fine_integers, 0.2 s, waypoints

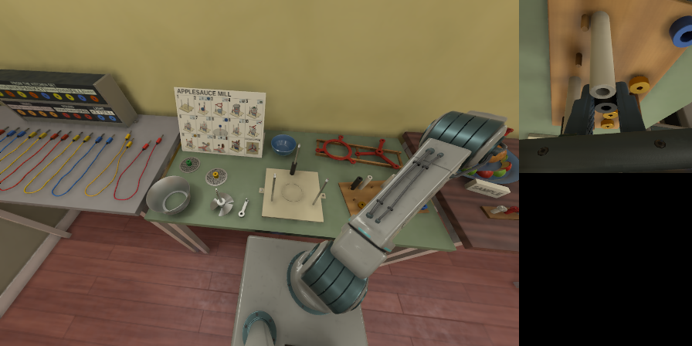R 430 -388 70, -23 42 -88, -87 -48 0, 21. Base. Camera -4 158 651, 58 7 -81, 12 -99 0
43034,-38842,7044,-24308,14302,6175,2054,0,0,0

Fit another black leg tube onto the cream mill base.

42908,-38473,11022,-24313,14304,6161,949,-5,0,-3
